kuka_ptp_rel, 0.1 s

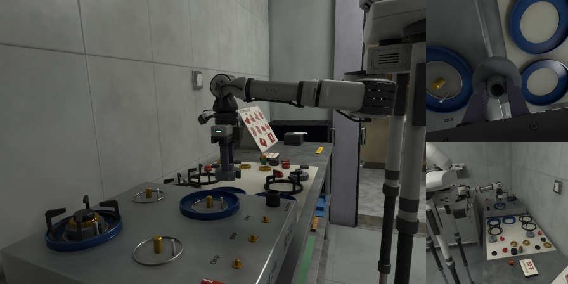R joints -95 94 82 93 86 97 0, 601 403 167, 0 1 -100, 1 -100 -1, 27. Torso joints 684. Base. Camera 306 1103 372, 43 -89 -18, -90 -43 -5

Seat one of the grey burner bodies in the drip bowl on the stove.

PTP_REL {A1 0.29, A2 0.39, A3 0.16, A4 -2.58, A5 0.10, A6 0.14, A7 -1.85}
GRIP(0.0)
